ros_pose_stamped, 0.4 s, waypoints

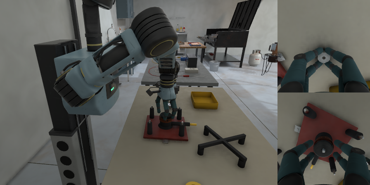R 345 24 78, 0 0 -100, -41 91 0, 51, tips 19 -33 131, 19 33 131, -19 33 131, -19 -33 131. L 372 250 14, -1 0 -100, 26 97 0, 3, tips 19 10 130, 19 -9 130, -19 -10 130, -19 9 130. Base. Camera 328 -699 474, -13 92 -38, 99 13 -2
right_pose: {position: {x: 0.3454, y: 0.0236, z: 0.0783}, orientation: {x: 0.210, y: -0.978, z: 0.000, w: 0.001}}
right_gripper: {position: 0.0505}
right_thumb: {thumb_x: 0.0186, thumb_y: -0.0334, thumb_z: 0.1309}
right_index: {index_x: 0.0186, index_y: 0.0334, index_z: 0.1311}
right_middle: {middle_x: -0.0186, middle_y: 0.0333, middle_z: 0.1311}
right_ring: {ring_x: -0.0186, ring_y: -0.0333, ring_z: 0.1310}
left_pose: {position: {x: 0.3724, y: 0.2496, z: 0.0138}, orientation: {x: -0.131, y: -0.991, z: 0.002, w: 0.002}}
left_gripper: {position: 0.0027}
left_thumb: {thumb_x: 0.0188, thumb_y: 0.0100, thumb_z: 0.1300}
left_index: {index_x: 0.0186, index_y: -0.0090, index_z: 0.1300}
left_middle: {middle_x: -0.0186, middle_y: -0.0096, middle_z: 0.1297}
left_ring: {ring_x: -0.0186, ring_y: 0.0095, ring_z: 0.1298}
base: {forward: 0.0000, left: 0.0000, turn_left: 0.000}

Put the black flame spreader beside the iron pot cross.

right_pose: {position: {x: 0.3453, y: 0.0235, z: 0.0749}, orientation: {x: 0.210, y: -0.978, z: -0.001, w: 0.000}}
right_gripper: {position: 0.0512}
right_index: {index_x: 0.0186, index_y: 0.0340, index_z: 0.1314}
right_middle: {middle_x: -0.0186, middle_y: 0.0338, middle_z: 0.1311}
right_ring: {ring_x: -0.0186, ring_y: -0.0336, ring_z: 0.1310}
left_pose: {position: {x: 0.3721, y: 0.2494, z: 0.0121}, orientation: {x: -0.131, y: -0.991, z: 0.002, w: 0.001}}
left_gripper: {position: 0.0000}
left_thumb: {thumb_x: 0.0177, thumb_y: 0.0020, thumb_z: 0.1269}
left_index: {index_x: 0.0196, index_y: 0.0051, index_z: 0.1230}
left_middle: {middle_x: -0.0176, middle_y: 0.0023, middle_z: 0.1238}
left_ring: {ring_x: -0.0176, ring_y: -0.0055, ring_z: 0.1228}
base: {forward: 0.0001, left: 0.0001, turn_left: 0.000}
